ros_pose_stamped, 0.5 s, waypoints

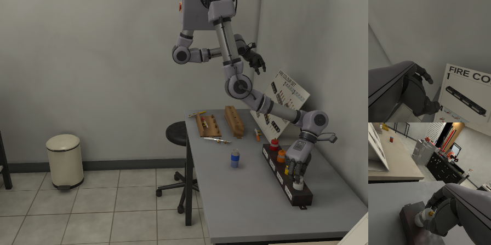R 323 -529 89, 2 -9 -100, -79 -61 3, 23, tips 11 28 124, 22 65 126, 5 66 125, -12 43 56, -28 41 51. L 388 299 252, 36 -30 -88, -64 -77 0, 28, tips 15 -17 125, 23 -76 126, 5 -43 74, -11 -40 66, -27 -38 59. Base. Camera -200 -1620 826, 8 91 -42, 100 -8 1
right_pose: {position: {x: 0.3233, y: -0.5291, z: 0.0895}, orientation: {x: 0.896, y: -0.441, z: 0.029, w: 0.034}}
right_gripper: {position: 0.0229}
right_thumb: {thumb_x: 0.0107, thumb_y: 0.0277, thumb_z: 0.1236}
right_index: {index_x: 0.0220, index_y: 0.0649, index_z: 0.1256}
right_middle: {middle_x: 0.0050, middle_y: 0.0662, middle_z: 0.1251}
right_ring: {ring_x: -0.0118, ring_y: 0.0431, ring_z: 0.0556}
right_little: {little_x: -0.0278, little_y: 0.0406, little_z: 0.0511}
left_pose: {position: {x: 0.3882, y: 0.2988, z: 0.2524}, orientation: {x: 0.911, y: -0.332, z: 0.228, w: 0.083}}
left_gripper: {position: 0.0280}
left_thumb: {thumb_x: 0.0153, thumb_y: -0.0167, thumb_z: 0.1246}
left_index: {index_x: 0.0231, index_y: -0.0759, index_z: 0.1260}
left_middle: {middle_x: 0.0050, middle_y: -0.0434, middle_z: 0.0740}
left_ring: {ring_x: -0.0113, ring_y: -0.0402, ring_z: 0.0659}
left_little: {little_x: -0.0271, little_y: -0.0378, little_z: 0.0591}
base: {forward: 0.0000, left: 0.0000, turn_left: 0.000}

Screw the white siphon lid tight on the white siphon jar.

right_pose: {position: {x: 0.3274, y: -0.5233, z: 0.0871}, orientation: {x: 0.803, y: -0.594, z: 0.023, w: 0.032}}
right_gripper: {position: 0.0090}
right_thumb: {thumb_x: 0.0203, thumb_y: 0.0590, thumb_z: 0.1118}
right_index: {index_x: 0.0203, index_y: 0.0437, index_z: 0.1182}
right_middle: {middle_x: 0.0050, middle_y: 0.0486, middle_z: 0.1173}
right_ring: {ring_x: -0.0116, ring_y: 0.0422, ring_z: 0.0564}
right_little: {little_x: -0.0274, little_y: 0.0398, little_z: 0.0510}
left_pose: {position: {x: 0.3882, y: 0.3006, z: 0.2525}, orientation: {x: 0.911, y: -0.336, z: 0.226, w: 0.081}}
left_gripper: {position: 0.0285}
left_thumb: {thumb_x: 0.0152, thumb_y: -0.0168, thumb_z: 0.1246}
left_index: {index_x: 0.0233, index_y: -0.0763, index_z: 0.1260}
left_middle: {middle_x: 0.0050, middle_y: -0.0442, middle_z: 0.0727}
left_ring: {ring_x: -0.0114, ring_y: -0.0406, ring_z: 0.0658}
left_little: {little_x: -0.0271, little_y: -0.0378, little_z: 0.0592}
base: {forward: 0.0001, left: 0.0007, turn_left: 0.001}
